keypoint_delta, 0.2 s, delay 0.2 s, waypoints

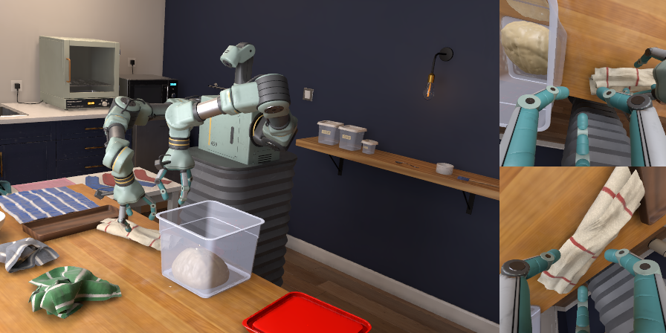R -313 604 1528, 18 93 34, 34 -38 86, 76, tips 0 -46 147, 40 23 147, -40 23 147. L -176 488 1441, 1 100 0, -100 1 -1, 49, tips 0 32 147, 28 -16 147, -28 -16 147. Base. Camera 1579, 2 25 97, 100 -9 0

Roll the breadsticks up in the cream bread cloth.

R501512498494502506513493504t500497500i502501500m498501500 L500501501504499499495500499t500500500i499500500m500500500 B500500500
